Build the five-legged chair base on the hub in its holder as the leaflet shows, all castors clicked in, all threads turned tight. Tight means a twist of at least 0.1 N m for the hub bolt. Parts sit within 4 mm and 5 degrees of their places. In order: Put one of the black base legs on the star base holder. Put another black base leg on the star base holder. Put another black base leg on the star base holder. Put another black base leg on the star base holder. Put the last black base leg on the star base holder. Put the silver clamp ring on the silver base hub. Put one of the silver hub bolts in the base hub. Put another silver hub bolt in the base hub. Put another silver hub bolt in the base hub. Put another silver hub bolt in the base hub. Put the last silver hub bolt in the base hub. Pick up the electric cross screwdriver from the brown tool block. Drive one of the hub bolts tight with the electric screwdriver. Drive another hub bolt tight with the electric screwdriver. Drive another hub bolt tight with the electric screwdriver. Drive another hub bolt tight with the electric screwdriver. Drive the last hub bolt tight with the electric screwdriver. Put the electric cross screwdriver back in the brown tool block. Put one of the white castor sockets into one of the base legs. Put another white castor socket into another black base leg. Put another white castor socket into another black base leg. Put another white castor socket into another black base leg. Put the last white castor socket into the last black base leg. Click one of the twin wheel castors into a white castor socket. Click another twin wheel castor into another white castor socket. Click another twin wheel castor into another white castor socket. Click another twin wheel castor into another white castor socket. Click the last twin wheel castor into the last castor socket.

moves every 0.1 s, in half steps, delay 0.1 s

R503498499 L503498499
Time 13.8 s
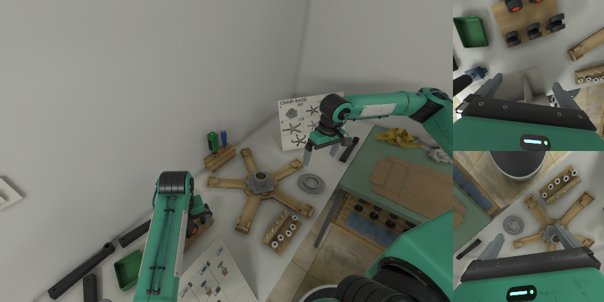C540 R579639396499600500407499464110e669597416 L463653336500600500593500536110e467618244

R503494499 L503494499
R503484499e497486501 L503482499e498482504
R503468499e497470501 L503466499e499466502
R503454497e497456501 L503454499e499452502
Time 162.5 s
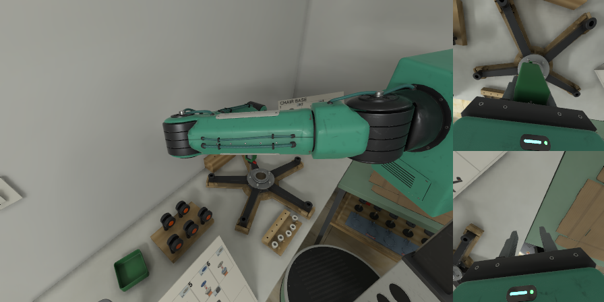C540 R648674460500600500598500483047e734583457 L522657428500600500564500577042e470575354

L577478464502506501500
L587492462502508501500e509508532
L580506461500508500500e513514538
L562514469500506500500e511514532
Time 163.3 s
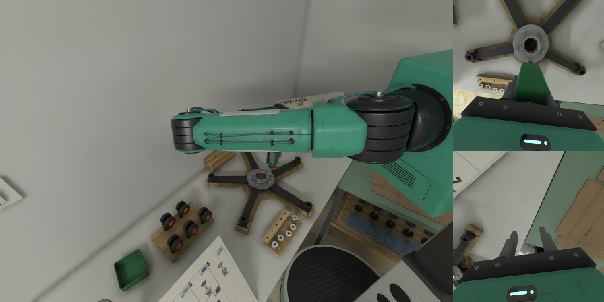C540 R648674460500600500598500483047e734583457 L544657417500600501570499572042e473578362

hold
L503496499
hold
hold
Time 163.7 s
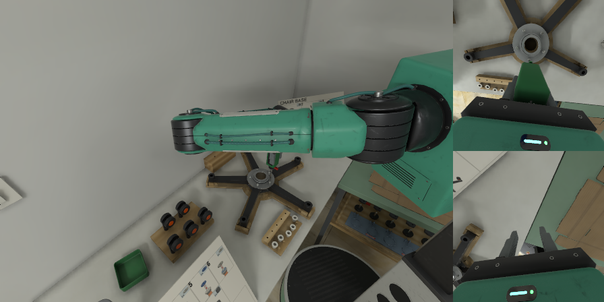C540 R648674460500600500598500483047e734583457 L544658417500600501570499572042e473579362

L500498500
hold
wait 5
L501500498
L502506496
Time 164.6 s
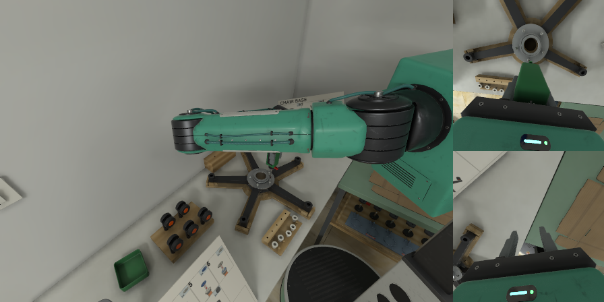C540 R648674460500600500598500483047e734583457 L544658418500600501570499572042e473579362

L502510496
L501510498
L501510498
L501512498502502501500
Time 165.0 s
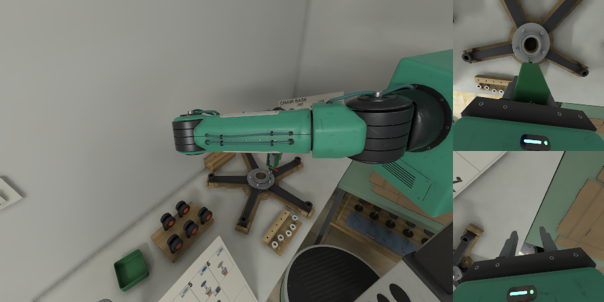C540 R648674460500600500598500483047e734583457 L544660417500600501570500572042e473580362

L499512497
hold
hold
L498512499500502500500
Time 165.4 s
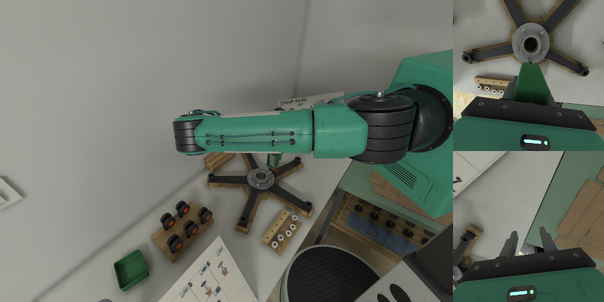C540 R648674460500600500598500483047e734583457 L545661417500600501570500571042e473580362

hold
L498510499
hold
L499510497501502498500
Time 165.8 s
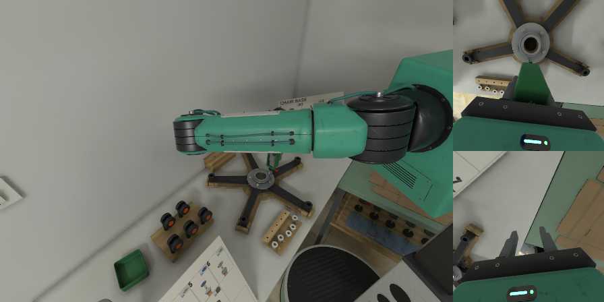C540 R648674460500600500598500483047e734584457 L545661417499600501571500570042e474580362

L499510497
L499512497
hold
hold
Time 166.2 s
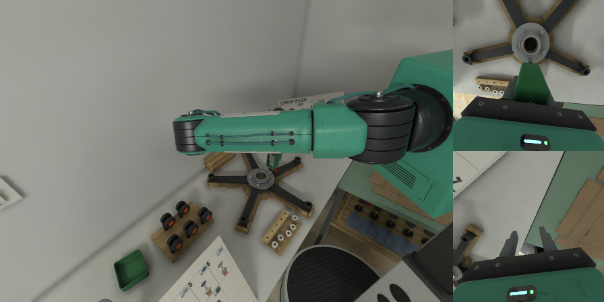C540 R648674460500600500598500483047e734583457 L544661417500600501572500570042e473580362

L499510497500502500500
hold
L499510497
L499512497503502499500
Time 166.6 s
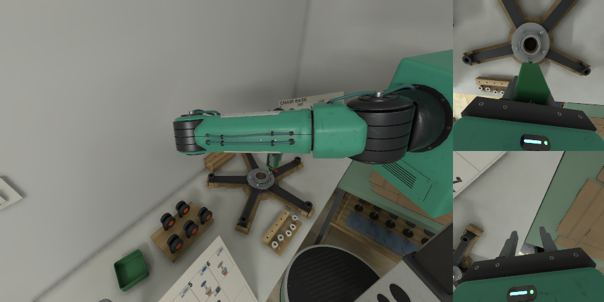C540 R648674460500600500598500483047e734583457 L544661417500600500572500569042e474580362

hold
hold
hold
L498510499500502500500
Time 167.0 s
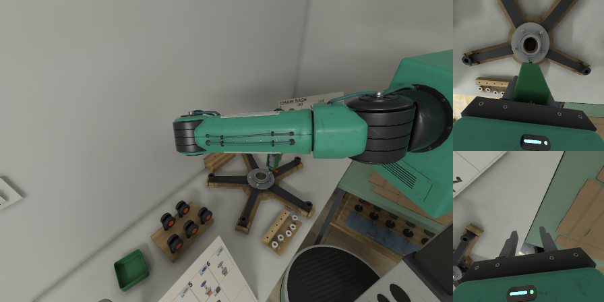C540 R648674460500600500598500483047e734583457 L544661417500600501573500569042e473580362

L498510499
L498512499
hold
L499510497503502499500
